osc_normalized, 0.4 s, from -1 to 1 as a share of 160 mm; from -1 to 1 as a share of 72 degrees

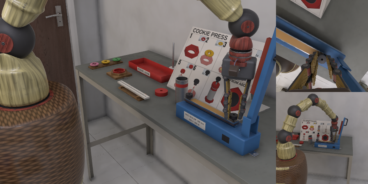R 607 -336 930, 1 0 -100, 59 -81 0, 25. Base. Camera -62 -942 1385, 43 81 -40, 87 -49 -3

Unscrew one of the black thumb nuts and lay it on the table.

[0.000, 0.000, 0.000, -0.003, 0.003, 0.171, 0.40, 0.000, 0.000, 0.000]
